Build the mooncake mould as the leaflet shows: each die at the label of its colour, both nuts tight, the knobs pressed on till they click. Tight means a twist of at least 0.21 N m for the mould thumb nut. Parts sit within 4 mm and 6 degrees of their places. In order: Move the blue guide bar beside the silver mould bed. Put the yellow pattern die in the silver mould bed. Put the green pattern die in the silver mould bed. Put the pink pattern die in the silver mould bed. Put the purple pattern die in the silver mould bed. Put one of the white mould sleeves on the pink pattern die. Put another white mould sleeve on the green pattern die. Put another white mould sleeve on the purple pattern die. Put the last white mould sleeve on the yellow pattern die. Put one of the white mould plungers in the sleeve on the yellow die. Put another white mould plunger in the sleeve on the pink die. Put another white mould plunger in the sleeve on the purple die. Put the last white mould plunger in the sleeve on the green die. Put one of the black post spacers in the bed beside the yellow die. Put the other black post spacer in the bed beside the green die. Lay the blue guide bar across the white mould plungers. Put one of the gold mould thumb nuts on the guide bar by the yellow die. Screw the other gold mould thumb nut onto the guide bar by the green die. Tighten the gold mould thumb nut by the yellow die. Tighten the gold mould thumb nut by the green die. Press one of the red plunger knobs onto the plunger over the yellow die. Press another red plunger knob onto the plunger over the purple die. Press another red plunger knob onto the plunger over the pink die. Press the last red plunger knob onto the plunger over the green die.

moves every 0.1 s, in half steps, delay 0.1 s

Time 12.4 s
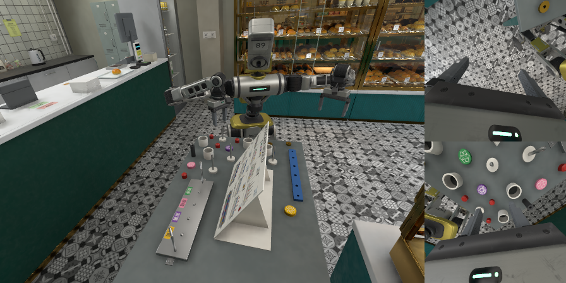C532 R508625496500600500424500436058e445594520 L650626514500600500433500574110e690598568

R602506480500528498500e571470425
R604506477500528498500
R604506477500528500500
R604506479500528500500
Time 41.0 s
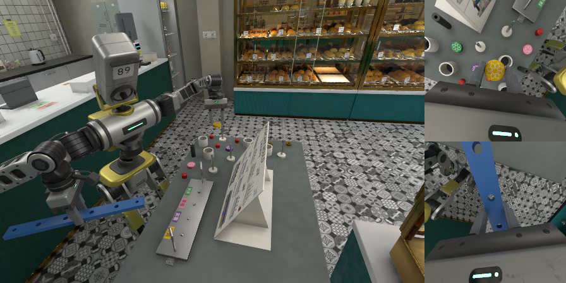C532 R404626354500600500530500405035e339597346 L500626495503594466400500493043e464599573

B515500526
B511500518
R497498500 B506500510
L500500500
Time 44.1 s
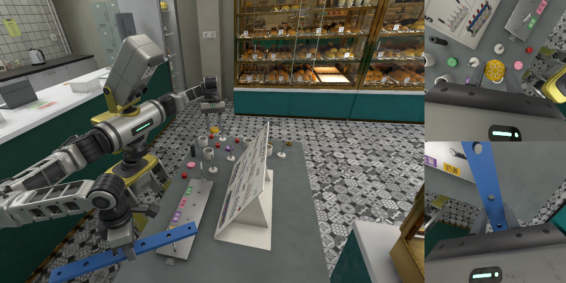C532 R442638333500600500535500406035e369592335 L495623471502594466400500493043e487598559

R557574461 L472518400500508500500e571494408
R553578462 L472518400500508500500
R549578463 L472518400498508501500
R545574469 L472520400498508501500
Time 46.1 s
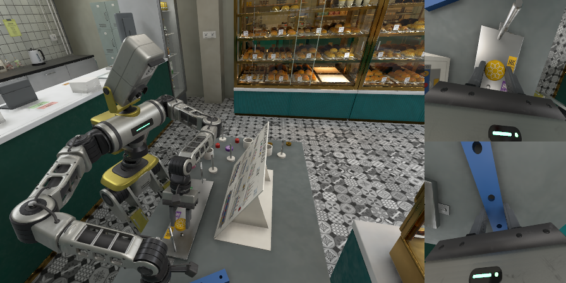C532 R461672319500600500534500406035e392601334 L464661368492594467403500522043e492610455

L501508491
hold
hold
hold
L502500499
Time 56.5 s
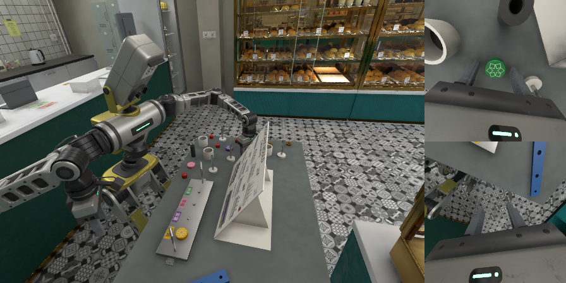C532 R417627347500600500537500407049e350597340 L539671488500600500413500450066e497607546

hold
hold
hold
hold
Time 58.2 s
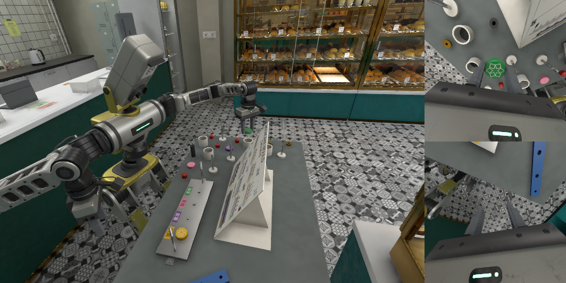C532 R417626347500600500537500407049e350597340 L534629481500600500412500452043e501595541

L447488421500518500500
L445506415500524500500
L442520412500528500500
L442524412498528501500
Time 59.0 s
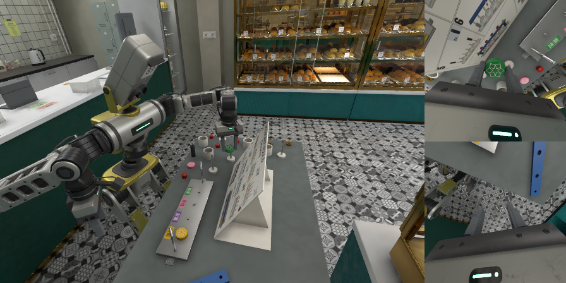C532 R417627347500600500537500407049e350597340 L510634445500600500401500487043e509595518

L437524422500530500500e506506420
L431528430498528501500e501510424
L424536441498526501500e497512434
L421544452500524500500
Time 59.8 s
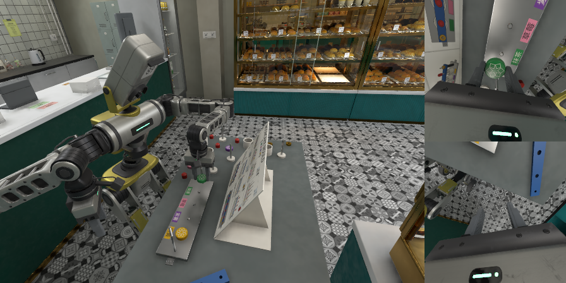C532 R417627347500600500537500407049e350597340 L479655421500600500403500522043e508604486

L481546494
L492530496
L499514498
L500504500
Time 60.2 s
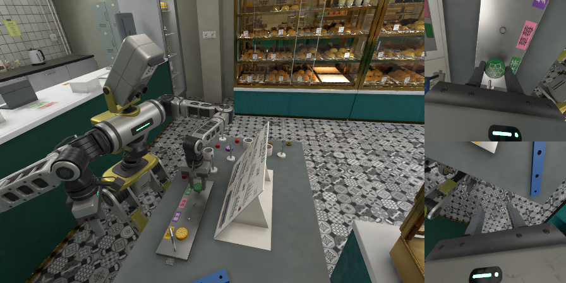C532 R417627347500600500537500407049e350597340 L476663419500600500403500522043e508608484

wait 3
L502502499
L502506499
L502512499
L502516499
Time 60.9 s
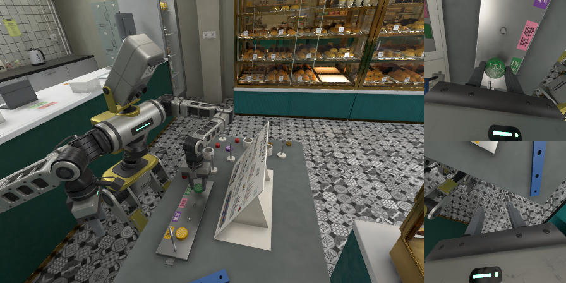C532 R417627347500600500537500407049e349597340 L477664419500600500403500522043e508609484

L500516500
L500514500
L499510498
L499506498
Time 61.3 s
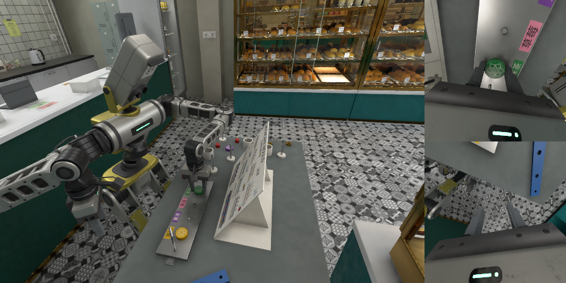C532 R417627347500600500537500407049e349597340 L477667419500600500403500522043e507610484

L500504500
hold
hold
hold
hold
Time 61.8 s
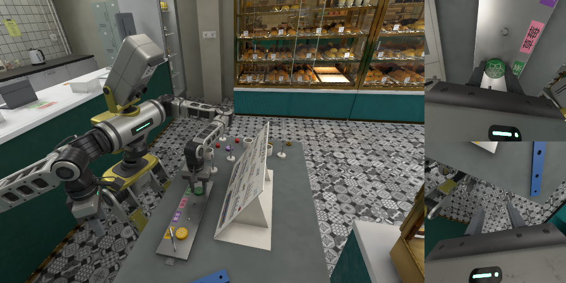C532 R417627347500600500537500407049e349597340 L477668419500600500403500522043e507610484

R502496506500498500517 L500500500500500500514
R506492517
R514490536500494500500 L500490500
R522494554500488500500 L500476500
R529500575500482500500 L503456503
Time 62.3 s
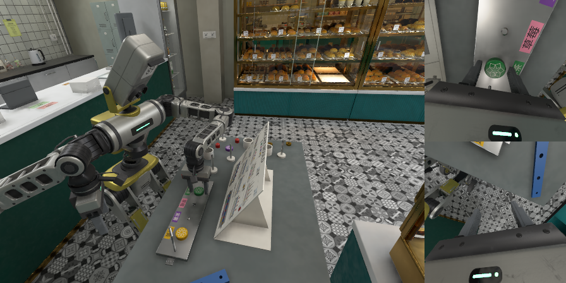C532 R419625353500600500540500409066e354595338 L477666419500600500403500522057e508609484

R533506590500480500500e556464486 L505440509
R536512598500478500500 L507424517500502500500
R537514600500478500500 L511416526501504502500
R537520600502478499500 L514414537501504502500
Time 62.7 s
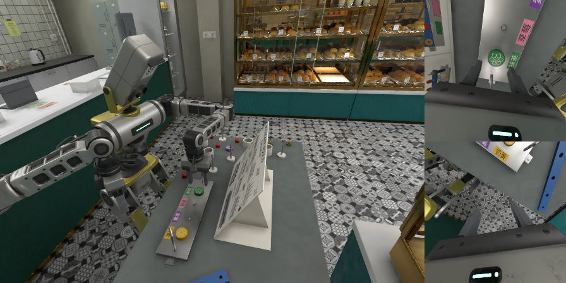C532 R425626370500600499553499415066e364589336 L478654421500600500403500523057e509604486

R536524598502480499500 L519418546502504499509
R536526598502480499500e611464512 L524434555502506499500
R536530598502478499500e617464525 L527452565500506500500e503464573
R536532598502478499500 L534474577500508500500e498466591
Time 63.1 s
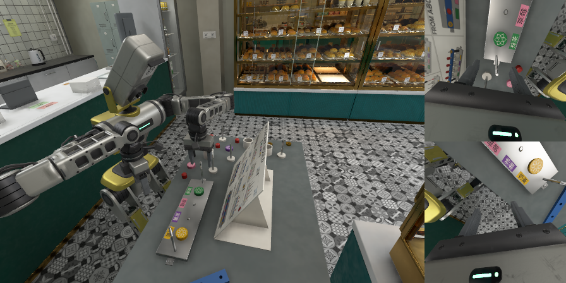C532 R433631392500600499565500424066e388580336 L482637431500600500404500527066e510595496

R536530598502480499500 L537492587500508500500
R538530599502480499500 L538506591500508500500
R538530599502478499500 L538510593503508501500
R536530598502478499500 L538512593503510501500
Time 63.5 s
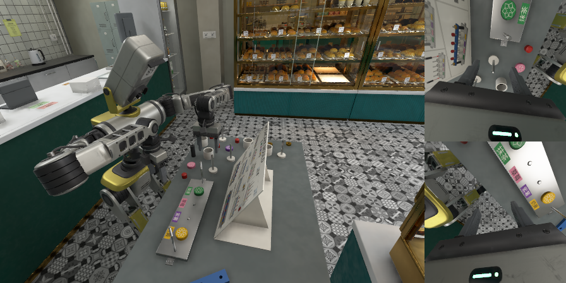C532 R442639416499600499578500438066e421575351 L491634452500600499406500533066e508594524

R538532597501480497500e594500583 L538512591500510500500
R538534597501480497500 L539512593500508500500
R537536595502478499500 L539514593502508499500
R537540593502478499500 L540518590502508499500
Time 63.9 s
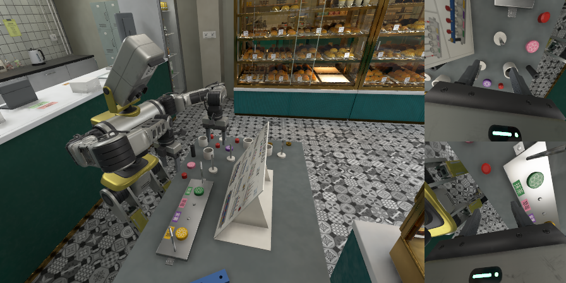C532 R449645435500600499586500449066e437576365 L499636470500600499408500539066e501597541

R537544593501480497500 L539522586502508499500
R536546591501480497500 L534536579500508500500
R535546588502482499500 L530550572500508500500
R531544576500484500500 L527564565502506499500
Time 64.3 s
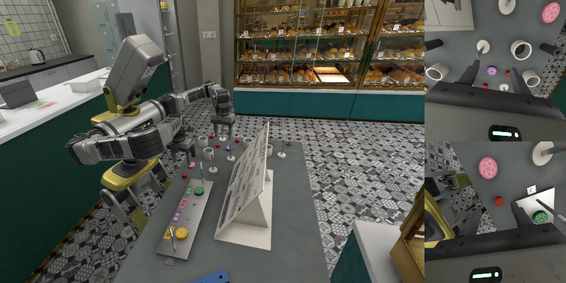C532 R457654455500600500593500464066e450583385 L507642489500600500411500545066e488600558

R526540561499486498500 L525572557502506499500
R519530540501490497500 L519570546499506498500
R512520523 L516560535
R507510508 L509544522500502500500
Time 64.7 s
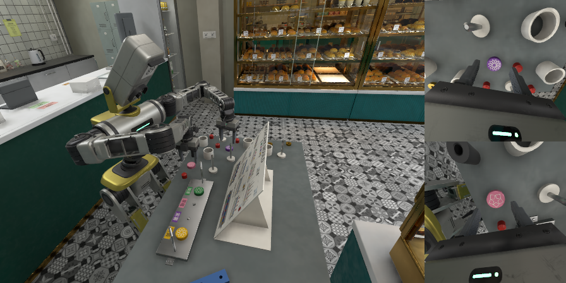C532 R462663469500600500597500474066e454590400 L513659503500600500413500549066e477601566

R503504501 L504528513
L502512506
hold
L500500500
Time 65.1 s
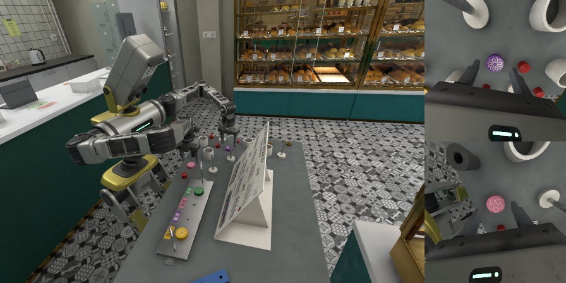C532 R463664470500600500597500474066e454590401 L514664506500600500413500550066e477601567

hold
hold
R500508500
R502516499
R503526501
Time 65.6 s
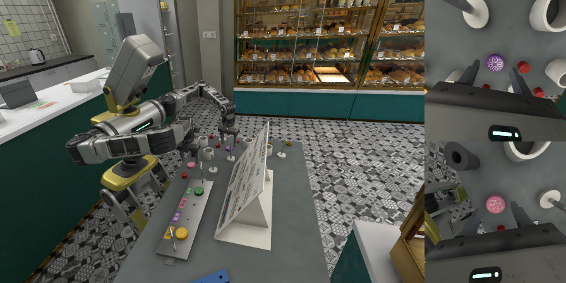C532 R463665470500600500596500474066e454590401 L514664506500600500413500550066e477601567

R501532502
R500524500
R500514500
R500506500500498500500
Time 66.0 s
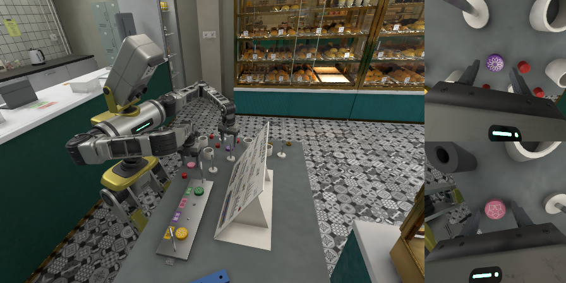C532 R463671470500600500596500474066e455594402 L514664506500600500413500550066e477601567

R500502500
hold
R500500500500500500463
hold
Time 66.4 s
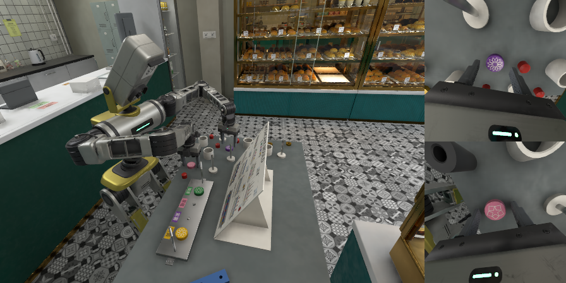C532 R463671470500600500597500475052e455594402 L514664506500600500413500550066e477601567

hold
hold
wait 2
R499490498
R499480492
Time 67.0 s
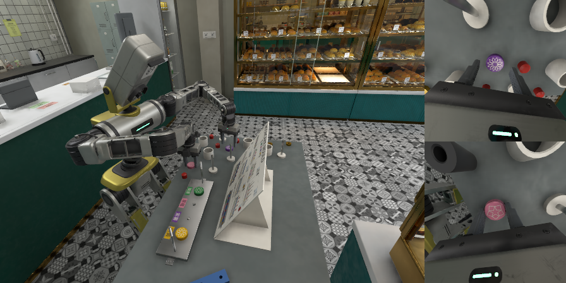C532 R463671470500600500597500475043e455594402 L514664506500600500413500550066e477601567

R499470477
R497462459
R494460437
R494464418
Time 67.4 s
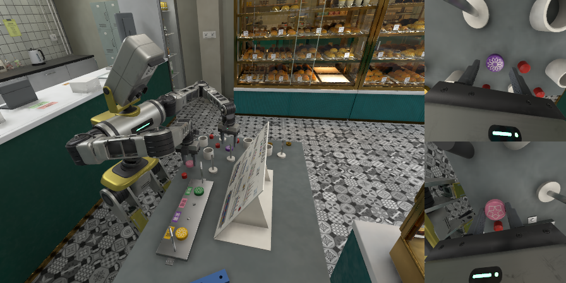C532 R462663461500600500597500475043e453588392 L514664506500600500413500550066e477601567

R496468409
R496472404499498503500
R504478402
R512486401e451486419
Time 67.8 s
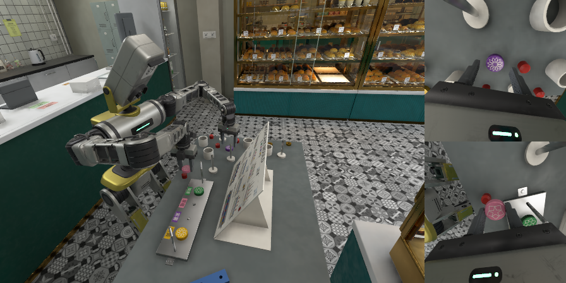C532 R462657443500600500597500475043e447585377 L514664506500600500413500550066e477601567

R520496401500498500500
R527504403
R530514406
R532522410
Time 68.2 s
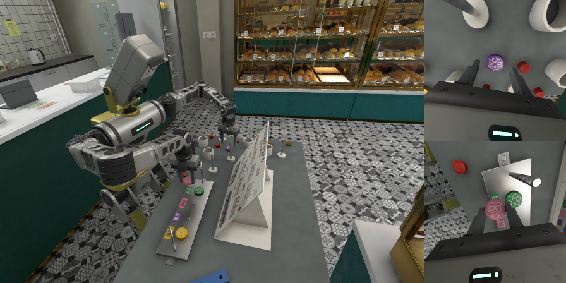C532 R467657418500600501597501476043e433585357 L514664506500600500413500550066e477601567

R528522419497498499500
R523522434
R516518457
R507514477
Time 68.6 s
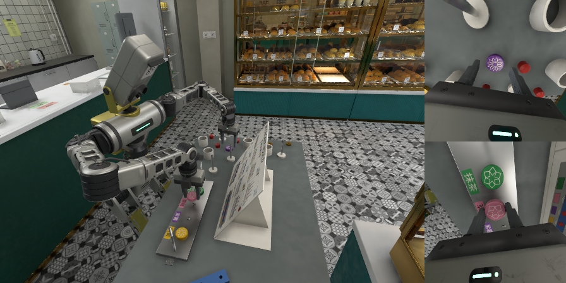C532 R472662404500600500597500477043e427588351 L514664506500600500413500550066e477601567

R503506491
hold
hold
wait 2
R500504500 L500508500
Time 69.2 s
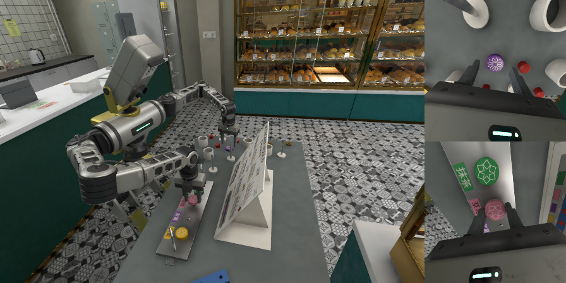C532 R472663402500600500597500477043e426589350 L514664506500600500413500550066e477601567

R500508500 L503516501
R502512499 L503526501
R502516499 L501532502
R500516500 L500526500
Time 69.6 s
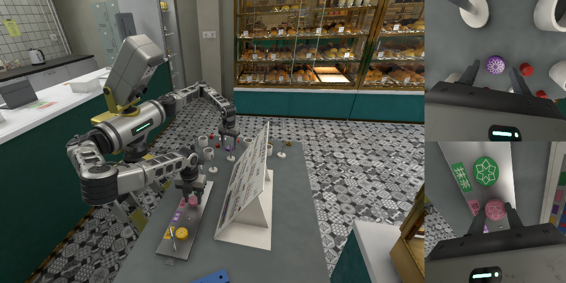C532 R473665402500600500597500477043e427591350 L514669506500600500413500550066e477602566

R500514500 L500514500
R500510500
R500508500
L500500500
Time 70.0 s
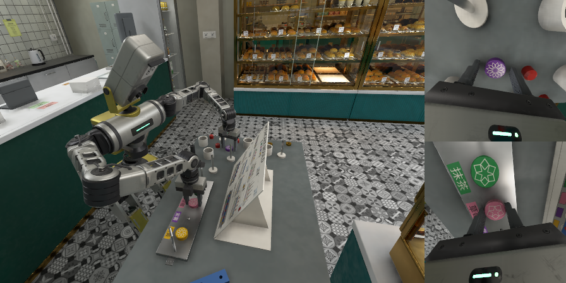C532 R473668402500600500597500477043e427592350 L514671506500600500413500550066e477602566

hold
L500500500500500500463
hold
R500502500
hold
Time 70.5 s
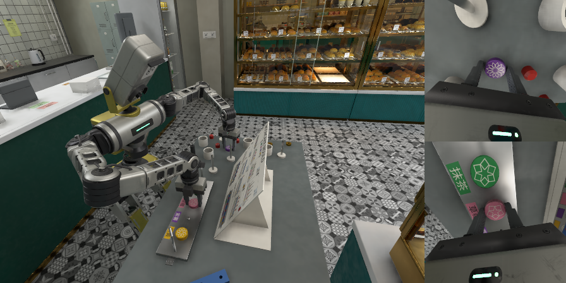C532 R473668402500600500597500477043e427592350 L514671506500600500413500550043e477602566

hold
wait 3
R500502500500500500514 L499490498
R500500500 L499476496
R499490498 L496456489
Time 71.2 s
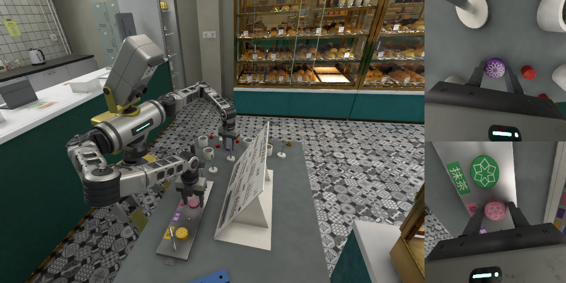C532 R473668402500600500597500477057e427592350 L514670506500600500413500550043e477602566

R496476495500502500500 L493440477500498500500
R485460486500508500500 L486426464
R473448475500514500500e462464479 L483418455500498500500
R462438460500520500500 L478420446500496500500
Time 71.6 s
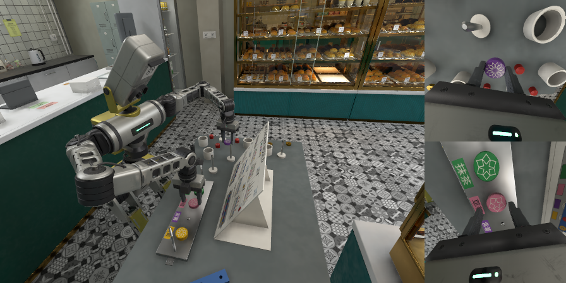C532 R470662400500600500596500473057e425590349 L512655500500600500413500549043e479601565

R450436449500526500500 L476426440500494500500e552492458
R441440441500530500500 L475440430501494502500
R435446435501532502500 L472454421501496502500
R432450434501532502500 L470468413500494500500
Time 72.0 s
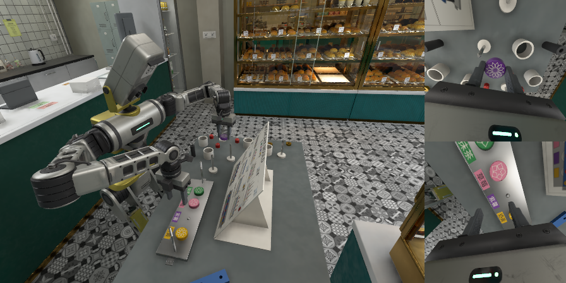C532 R457646387501600500587499451057e403581339 L506639483500600500411500545043e493600552

R432452434501532502500 L465476406500494500500
R432452432501534502500 L463482405500494500500
R431454430499534503500 L465484404500494500500e545470405
R431456430499534503500 L465484404498492501500e536466402
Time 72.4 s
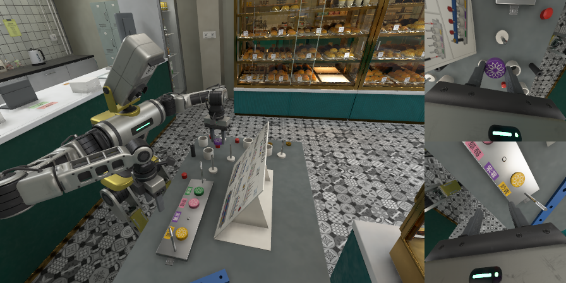C532 R442636372501600500572500431057e379583335 L498635462500600501409500541043e506597531

R431456430498534501500 L465482404498492501500e529476400
R431462430500536500500 L465482404498494501500
R429470431501536502500 L465486404500494500500
R435482437499532503500 L465494406500494500500
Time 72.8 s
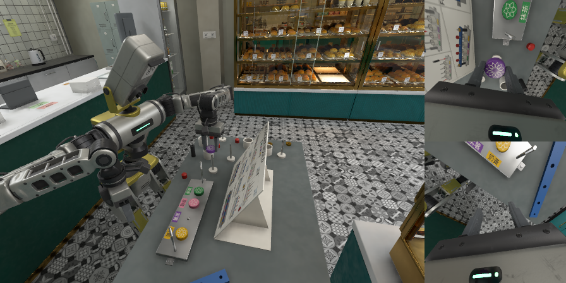C532 R426627357501600501551500414057e358591337 L490631441500600501407499536043e510592508

R447492446499526503500 L466506408497494499500
R464498459499518503500 L468522409497494499500
R477502476499512503500 L470538413498494501500
R490502489500506500500 L471548417498494501500
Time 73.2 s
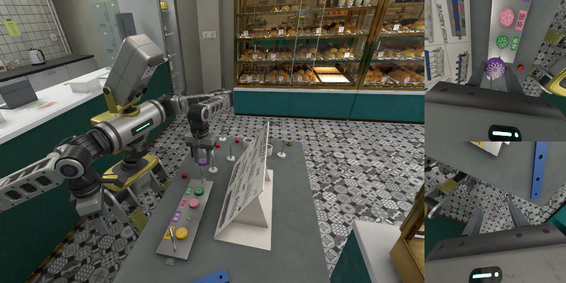C532 R418626348500600500539500408057e351596340 L483634423500600501405500532043e509591491

R497502497500502500500 L470556419498494501500
L470558419500494500500
R500500500 L472560419499496498500
L472560419497496499500
